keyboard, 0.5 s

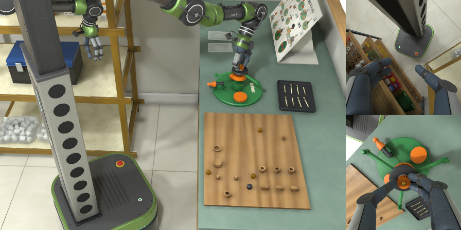R 275 1130 1483, 0 100 0, 59 0 81, 23, tips 0 -21 146, 12 18 147, -12 19 147. L -360 1157 1591, 10 92 -39, -63 36 69, 49, tips 0 34 146, 12 -32 146, -12 -33 147. Base. Camera 2118, -1 69 72, 100 1 0

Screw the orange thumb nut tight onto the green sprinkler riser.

R> d1 q63 z9 thumb 0 -3 0 index 0 5 0 middle 0 3 0
